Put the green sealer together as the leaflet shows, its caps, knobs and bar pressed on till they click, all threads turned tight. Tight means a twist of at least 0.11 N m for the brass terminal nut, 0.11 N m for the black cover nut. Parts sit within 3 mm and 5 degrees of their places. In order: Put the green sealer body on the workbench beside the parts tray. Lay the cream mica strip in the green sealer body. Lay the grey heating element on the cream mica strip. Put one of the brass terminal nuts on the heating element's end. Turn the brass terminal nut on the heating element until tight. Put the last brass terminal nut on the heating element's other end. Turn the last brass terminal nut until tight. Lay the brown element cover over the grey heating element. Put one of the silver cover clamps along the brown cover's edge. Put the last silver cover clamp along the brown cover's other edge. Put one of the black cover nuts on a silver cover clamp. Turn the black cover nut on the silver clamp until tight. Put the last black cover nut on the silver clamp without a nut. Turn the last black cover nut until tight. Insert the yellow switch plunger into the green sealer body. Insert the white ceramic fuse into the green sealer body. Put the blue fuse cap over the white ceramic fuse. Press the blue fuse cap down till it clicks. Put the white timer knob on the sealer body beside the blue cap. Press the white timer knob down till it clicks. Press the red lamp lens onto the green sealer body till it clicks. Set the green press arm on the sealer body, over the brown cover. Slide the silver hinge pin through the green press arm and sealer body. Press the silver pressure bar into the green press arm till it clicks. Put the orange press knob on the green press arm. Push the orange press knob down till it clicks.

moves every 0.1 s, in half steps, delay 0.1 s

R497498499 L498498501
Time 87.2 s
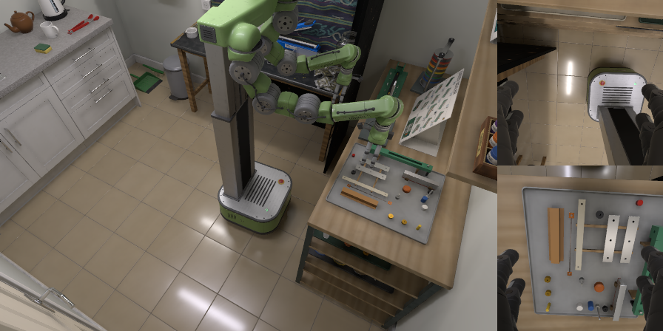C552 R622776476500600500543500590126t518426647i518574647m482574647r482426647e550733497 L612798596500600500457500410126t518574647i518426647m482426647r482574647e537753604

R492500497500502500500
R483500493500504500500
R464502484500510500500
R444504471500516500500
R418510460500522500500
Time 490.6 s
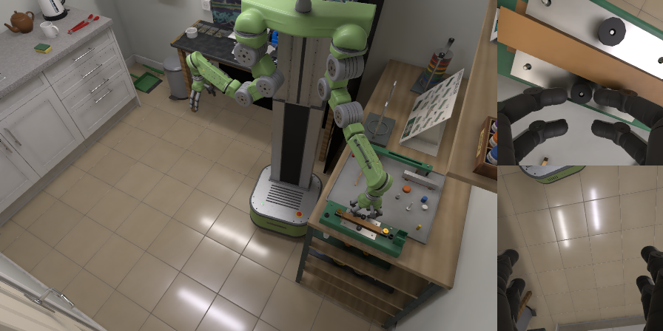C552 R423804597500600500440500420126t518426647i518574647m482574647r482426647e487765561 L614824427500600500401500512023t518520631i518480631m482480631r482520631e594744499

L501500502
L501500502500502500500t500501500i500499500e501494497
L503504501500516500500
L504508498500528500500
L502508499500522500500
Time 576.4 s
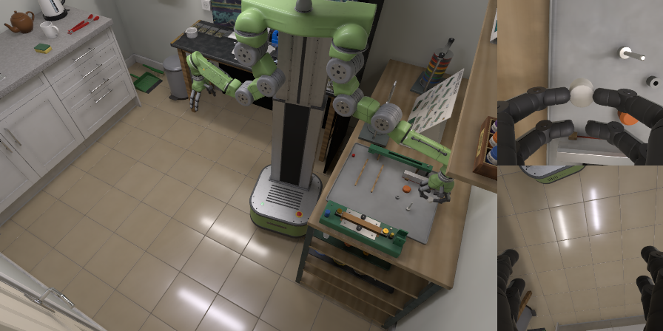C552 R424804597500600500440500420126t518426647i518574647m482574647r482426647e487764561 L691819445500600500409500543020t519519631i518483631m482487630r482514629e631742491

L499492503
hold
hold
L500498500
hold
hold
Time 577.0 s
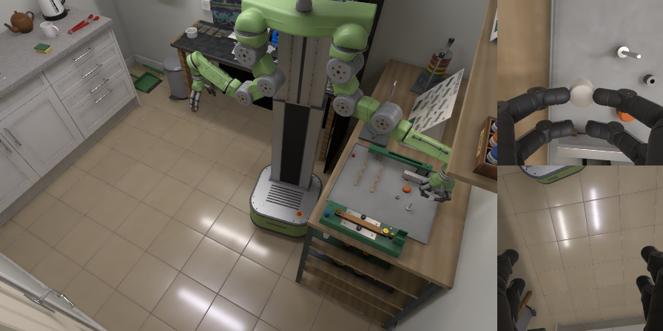C552 R424804597500600500440500420126t518426647i518574647m482574647r482426647e487764561 L691818445500600500409500543020t519519631i518483631m482487630r482514629e631741491

B499496500
B498486500
B496472501
L492492506499500498500 B494458501
B492447501
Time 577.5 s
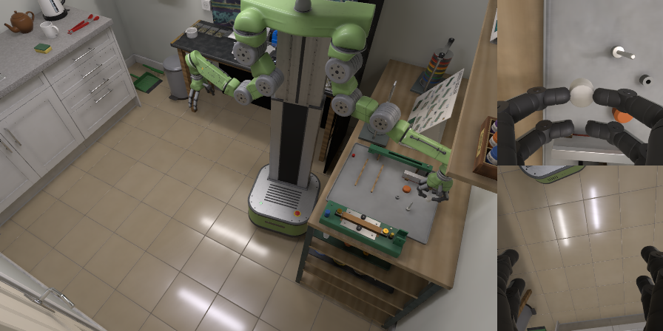C552 R416803601499600500440500420126t518426647i518574647m482574647r482426647e478764566 L684819449499600500409499542020t519519631i518483631m482487630r482514629e622741496

B491441501
B491441501
B492446501
Li501503498 B494457501
Li501503498 B496470501
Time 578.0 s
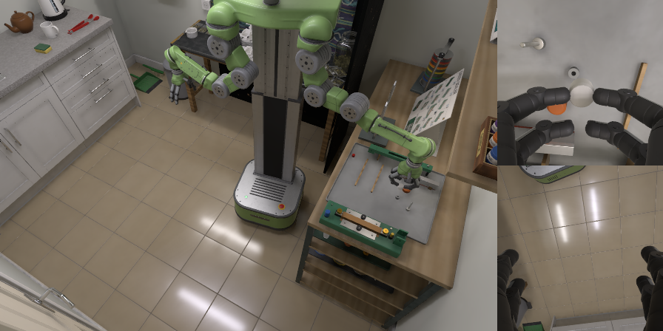C552 R389805614500600500440500420126t518426647i518574647m482574647r482426647e453764578 L658817464500600500409501542020t519519631i518483631m482487630r482514629e597742510

Li501504498 B498485500
Lt500497499i501505499m500501500r500499500
Lt500496498i501506498m500503499r500497499
Li501506497
L496498502i501505497m500501499r500499499
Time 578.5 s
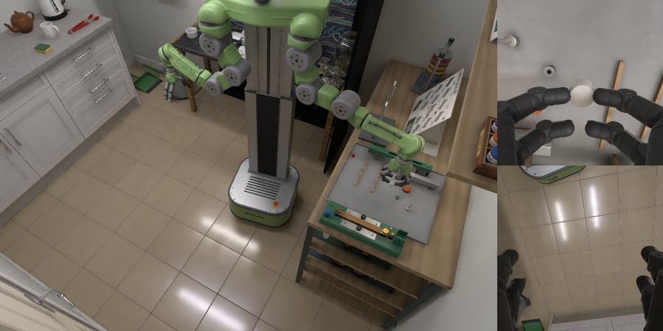C552 R386804616500600500440500420126t518426647i518574647m482574647r482426647e450764580 L655819465500600500409500542020t519519631i518483631m482489629r482512629e594742511

Lt500497499i501504498m500499500r500501500
Li501504499r500502501
Lt500498499i501503499m500498501
Li501503499r500502501
Li501503499
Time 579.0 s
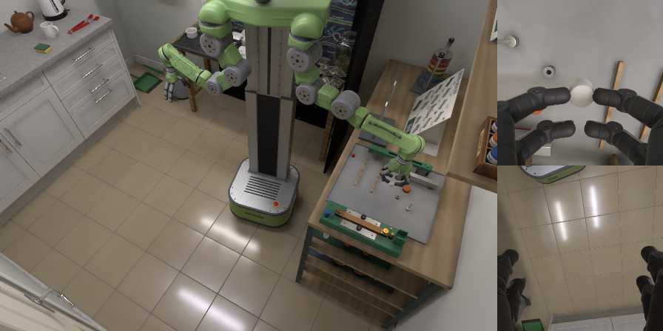C552 R385804616500600500440500420126t518426647i518574647m482574647r482426647e449764580 L653818466500600500409500542020t519519631i518483631m482487629r482513629e593742511

Li501503498
L498498501i501503498
L488498499i501503498
L473498495i501503499e482514504
Re500500500 L453498490t500497498i501505498m500501499r500498499e466532508
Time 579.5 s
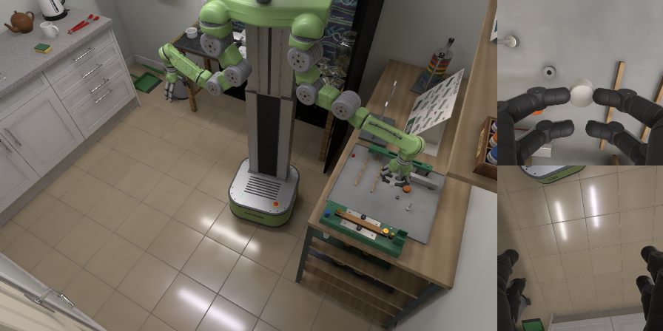C552 R386804616500600500440500420126t518426647i518574647m482574647r482426647e449764580 L653818465500600500409500542020t519519631i518483631m482487630r482514630e592743512

L433498481500498500500t500496498i501505498m500502499
L410498475i501506497
L395498471500498500500i501506498
L382500468t500497499i501506498
L377498466501496502500i501505498
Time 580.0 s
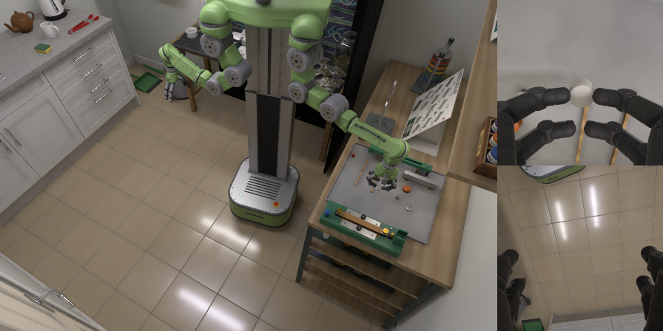C552 R386804616500600500440500420126t518426647i518574647m482574647r482426647e450764580 L628818458501600500409501541020t519519631i518483631m482489629r482512629e576748515

L374500465t500498499i501504498m500499501r500501501
L377500466i501504498m500498501
L382500466499498503500i501503499
L389500467i501503499r500501501
L402504472501498502500
